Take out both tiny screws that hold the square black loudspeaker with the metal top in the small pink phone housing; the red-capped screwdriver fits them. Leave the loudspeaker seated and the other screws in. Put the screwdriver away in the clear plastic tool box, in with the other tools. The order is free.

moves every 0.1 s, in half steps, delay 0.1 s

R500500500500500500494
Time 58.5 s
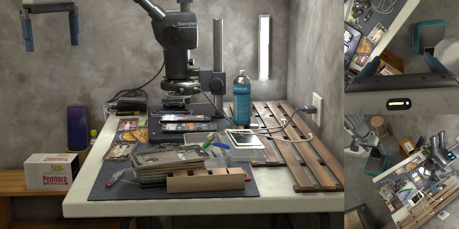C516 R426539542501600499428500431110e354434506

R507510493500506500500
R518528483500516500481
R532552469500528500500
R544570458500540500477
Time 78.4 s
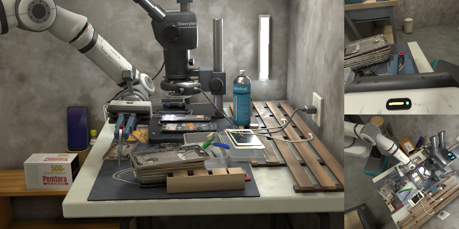C516 R464595540487535407401500514013e413516551

R501510516537502494500
R501504512539500493500
R500502507539500493508
R501504504537500494500
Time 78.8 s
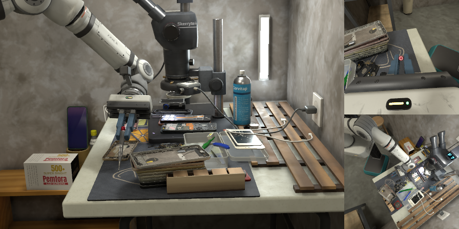C516 R464596542489558420401500514011e412504548

R502502503533500495500
R501502502521500495500
hold
R500500500503502501500
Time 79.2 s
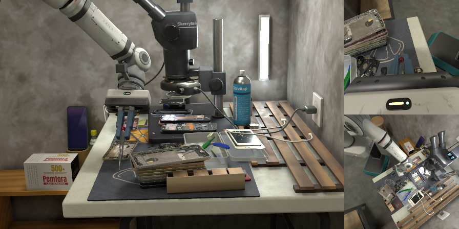C516 R464597543491571430401501514011e411495544

R500500500
hold
hold
R500500500511500498500
R500500500521500495500
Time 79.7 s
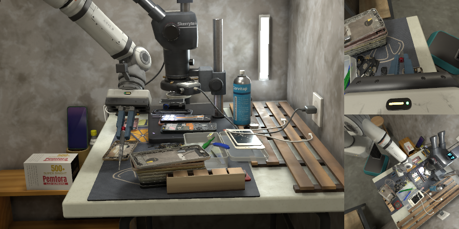C516 R464597543490571430401500515011e411494544

R500500500525500495500
R500500500527500496500
R500490500522500497500
R500476493521500495500
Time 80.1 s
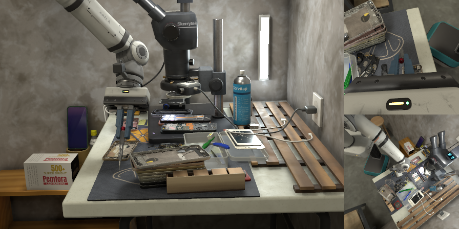C516 R464597543492582444401500514011e409486539

R497470481533500495500
R495470467549500494500
R494478458559502491500
R494488458558502490500
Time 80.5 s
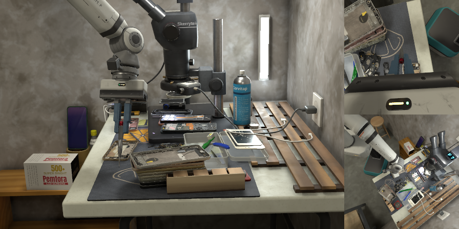C516 R463591538495595468401500514011e405470525

R495500465548500492500
R498508472534500494500
R500512486519500497500
R499514496
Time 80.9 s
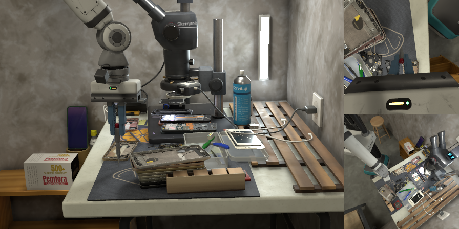C516 R462592531500600499401500514011e403464514

R498512501
R500510500
hold
R500508500
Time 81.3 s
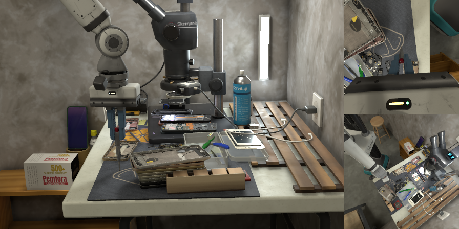C516 R462593531500600500401500514011e404465514

hold
hold
R500490507500502500490
R500474517500504500500
R499456534499506498500
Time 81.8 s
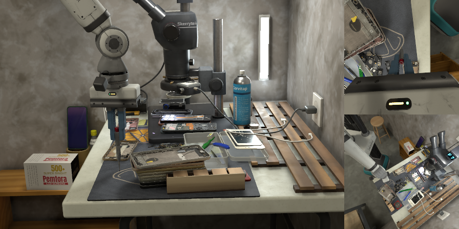C516 R462593531500600500401500515011e404465514

R498448554499506498500
R500462585499508498500
R500482614500510500500
R497498630501512497500
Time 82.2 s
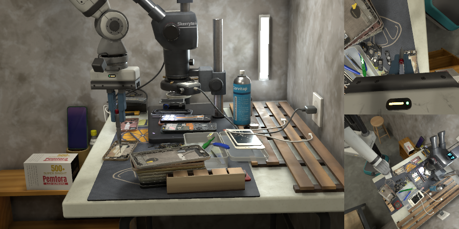C516 R462584545501600500402501520010e399462522

R500500635501512497500
R498500636501512497500
R497502635502512496500
R497502635502512496500
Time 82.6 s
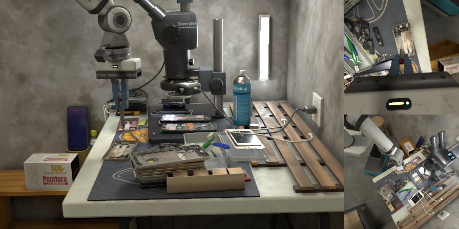C516 R461584574503600499404503529010e398469537

R499500634502510496500
R500502635501510497500
R499506631501512497500
R497514613502510496500
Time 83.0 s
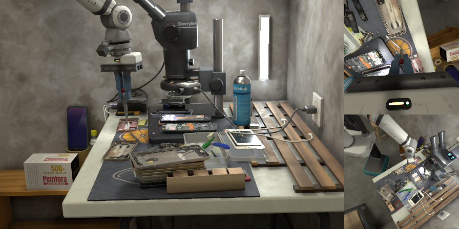C516 R460584602505600499407505537010e397481551

R498522593502508496500
R500524568502506499500
R501520545
R500512522500502500500
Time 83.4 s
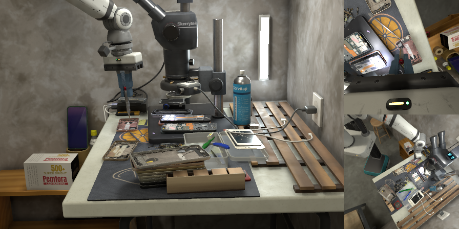C516 R460588619507600500409506542010e397490558

hold
R500500500
hold
R502500499
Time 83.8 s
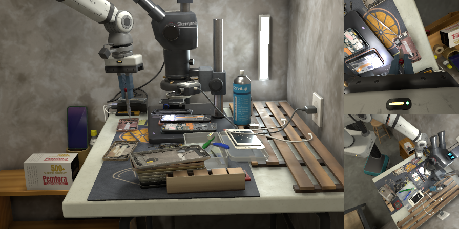C516 R460589621507600499410506542010e397493560

R501508497
R501516494
R501518494
R501514497500492500500
R498508501497456499500
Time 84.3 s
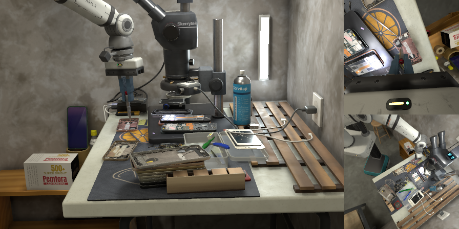C516 R460592621507600499409506542010e398495560

R498504501496414501500
R496506498494390499500
R497506499493386500500
R497504499493386500500
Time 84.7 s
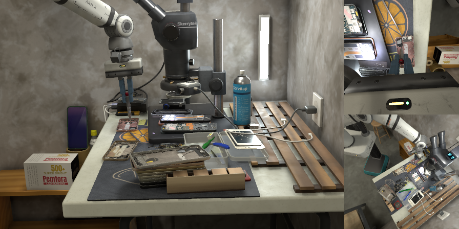C516 R460592621508600500402508483010e397494560

R499504498491386501500
R498504497493384500500
R498504497493384500500
R499504498491386501500
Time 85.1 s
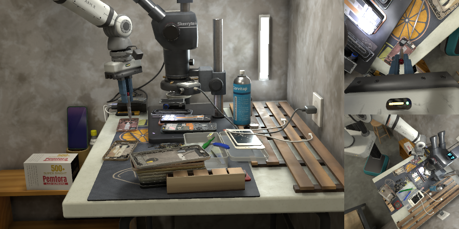C516 R459592621508600500437505422010e397493560

R499504498491386501500
R499504496493384500500
R499504496493384500500
R501504494493386500500
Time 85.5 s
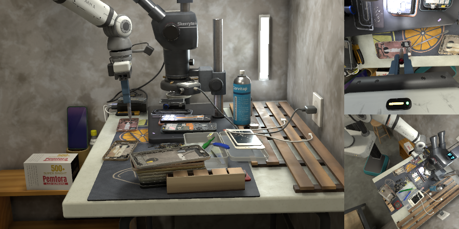C516 R459592620507600501524499403010e397493560

R501504497490386500500
R501504497492386498500
R501506497492386498500
R502504496493386500500
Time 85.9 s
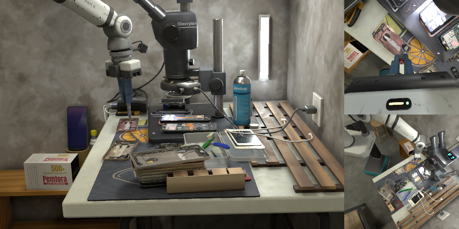C516 R459592620507600500581494442010e397493560

R503504498491384501500
R502504499490384500500
R502504499492386498500
R502504499492386498500
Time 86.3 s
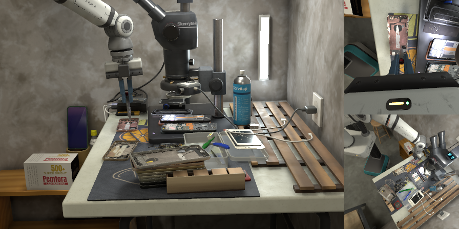C516 R460592620507600500595493530010e397493560

R503506498493392500500
R503504498496430501500
R502504499497472499500
hold
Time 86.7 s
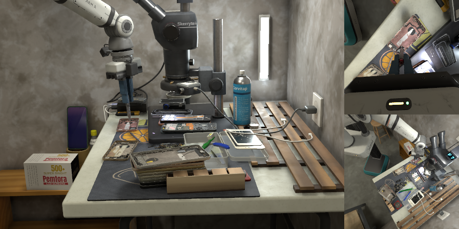C516 R460592620507600501561496579010e398494560

hold
hold
R500494500
R499486498500508500500
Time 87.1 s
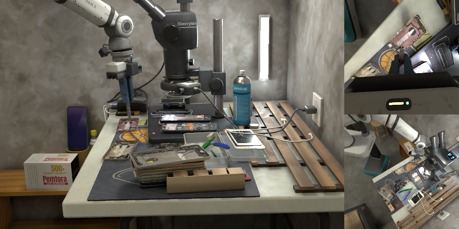C516 R460592620507600500560496580010e398494560

R501484497503544501500
R501492497506586501500
R499500498507608500500
R497502499507612500500
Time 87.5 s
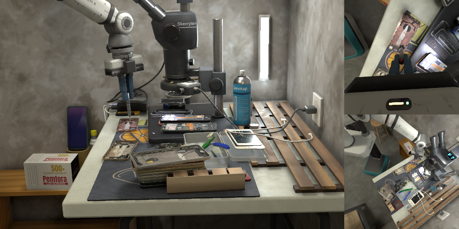C516 R460590619507600500587494549010e397492559

R497498502506614501500
R498498501506614501500
R497500499507614500500
R497500499507612500500
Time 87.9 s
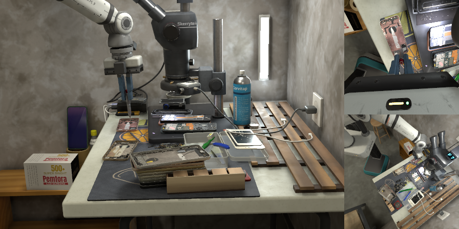C516 R459590620507600500591493460010e397492559

R497500502507612500500
R499500503507614500500
R498500501507614500500
R499498503507614500500
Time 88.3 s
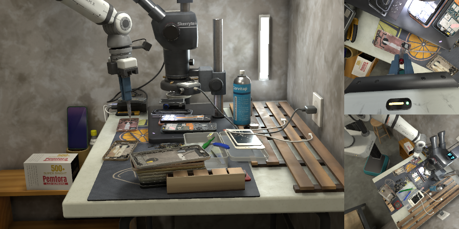C516 R459590620507600500534497406010e397492560

R499500503507614500500
R499500503507614500500
R502500499508612502500
R503500501508612502500
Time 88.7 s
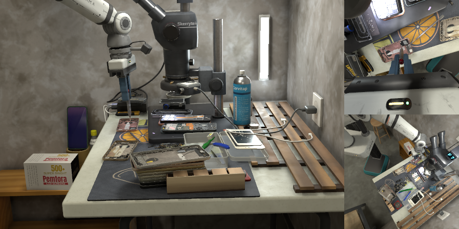C516 R459590620507600500455503411010e397492560

R503500501507614500500
R501500502507614500500
R503498501507614500500
R503498501507614500500
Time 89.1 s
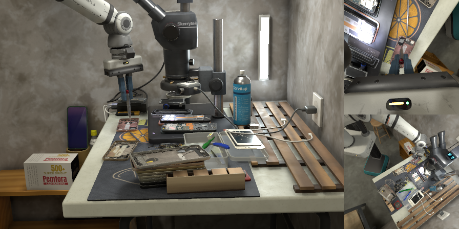C516 R459590621507600500404507473010e397493560

R502500499507614500500
R503500501506606501500
R503498501503568501500
hold
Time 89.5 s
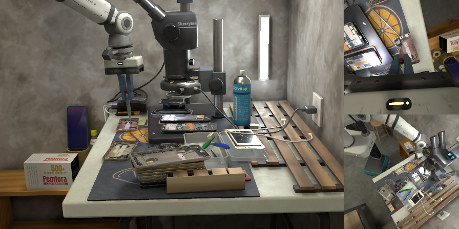C516 R460590621507600500409506541010e397494560

hold
R499500498500500500500
hold
R499508498
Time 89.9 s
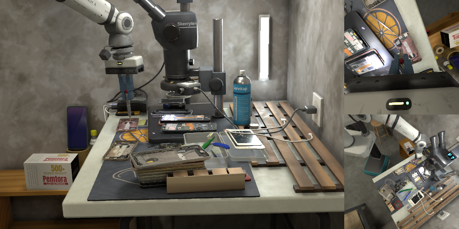C516 R460590621507600500410506542010e397493560

R497516499500494500500
R496514501497456499500
R497506502494412499500
R497504499494390499500
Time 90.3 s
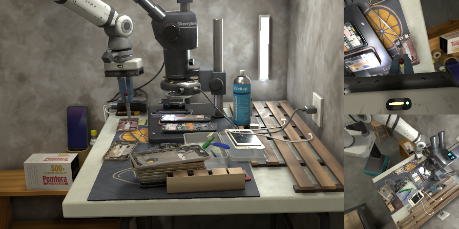C516 R459592621508600499401508513010e397494560

R500502500494386502500
R500502500494386502500
R497504499493386500500
R497502499493386500500
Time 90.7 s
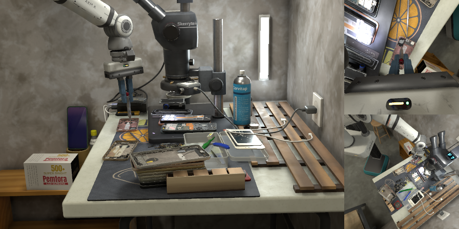C516 R459592620507600500417506445010e397494560

R497502499493386500500
R496504498493386500500
R496504498493388500500
R499502498491388501500
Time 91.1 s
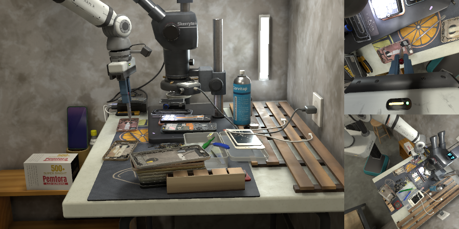C516 R459592620508600500494501400010e397493560

R501502497492386503500
R502502499492386503500
R501504497493386500500
R501504497493386500500
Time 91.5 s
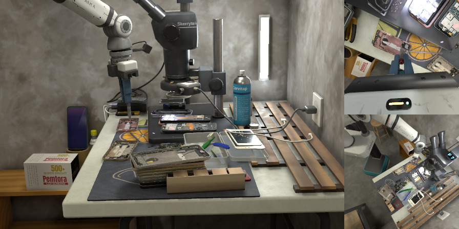C516 R459592620507600500568495427010e397493560

R502502499493386500500
R502502499493388500500
R502504499493388500500
R502504499493386500500
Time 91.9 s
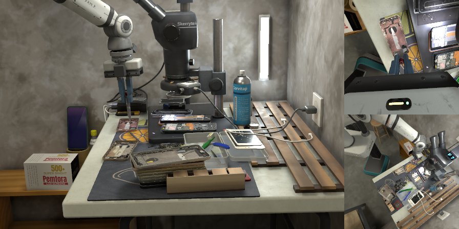C516 R459592620507600500600493500010e397493560

R502502499493386500500
R502502499493386500500
R501502502493394500500
R502494499496432501500
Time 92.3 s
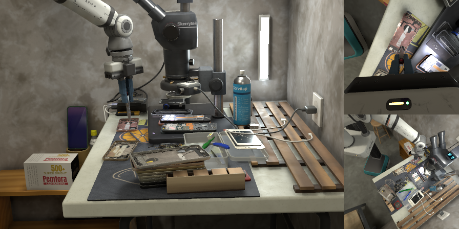C516 R460592620507600500569495572010e398494560

R501486497500480500500
R502486499503540501500
R497494499504588499500
R497500502504610499500
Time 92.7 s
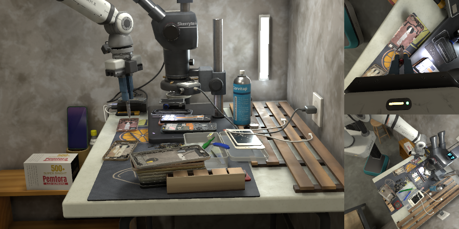C516 R460590620507600500575495565010e397492559

R497498499507612500500
R497498499507612500500
R499500498507614500500
R498500501507614500500
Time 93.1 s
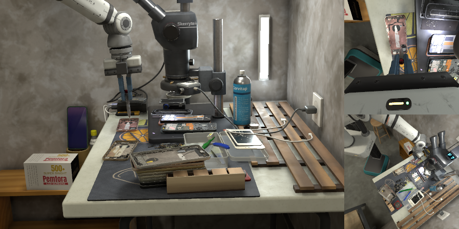C516 R459590620507600500598493480010e397492559

R498500501507614500500
R498500501507612500500
R498500501507612500500
R500500500508614502500
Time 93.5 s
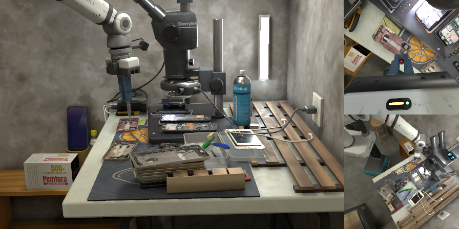C516 R459591620507600500561495421010e397492560

R501498502508614502500
R499500503507614500500
R499500503506614501500
R498500501507614500500
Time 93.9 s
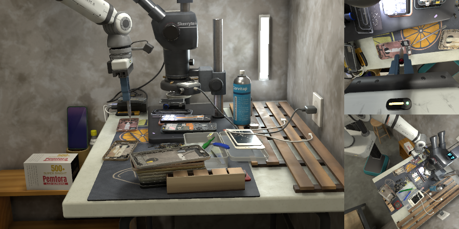C516 R459591620507600500473502404010e397492560

R503500501507612500500
R503498501507612500500
R501500502507614500500
R503500501507614500500
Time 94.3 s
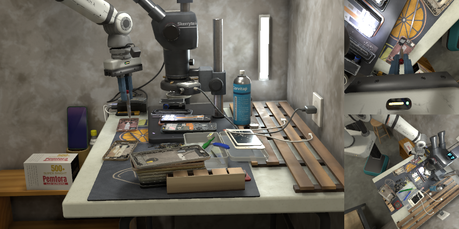C516 R459591621507600500417506445010e397493560

R502498499507614500500
R502498499507614500500
R502498499507606500500
R500500500504568499500
